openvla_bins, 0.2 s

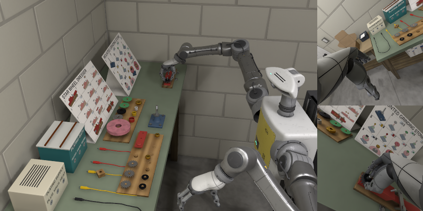R 58 -176 2195, -2 85 52, -99 -10 13, 25, tips 15 29 134, 27 70 136, 7 69 135, -11 47 61. L 138 327 1131, 1 85 53, 100 -1 1, 104, tips 9 10 133, 25 -112 135, 7 -113 135, -11 -113 131. Base. Camera 1083, 0 -85 -53

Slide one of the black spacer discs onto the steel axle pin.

128 128 128 128 128 128 62 128 123 130 129 131 129 128 130 129 128 128 128 128 128 128 128 128 128 255 128 128 128 128 128 128 128 128 128 128 128 128 128 128 128
